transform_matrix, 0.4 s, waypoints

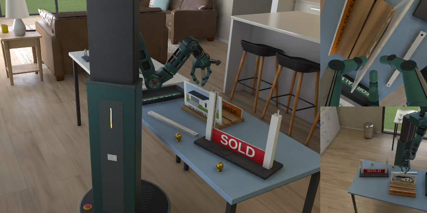R 269 -352 224, 9 -8 -99, -75 65 -12, 29, tips 0 -23 152, 20 12 153, -19 11 152. Base. Camera -1541 -537 890, 89 20 -41, 24 -97 3
matrix: -0.660 -0.746 0.090 0.269 -0.751 0.655 -0.085 -0.352 0.004 -0.123 -0.992 0.224; gripper: 0.029; thumb: 0.000 -0.023 0.152; index: 0.020 0.012 0.153; middle: -0.019 0.011 0.152
base: 0.000 0.000 0.000

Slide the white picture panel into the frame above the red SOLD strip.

matrix: -0.660 -0.746 0.094 0.269 -0.751 0.655 -0.083 -0.353 0.000 -0.125 -0.992 0.206; thumb: 0.000 -0.024 0.153; index: 0.021 0.012 0.152
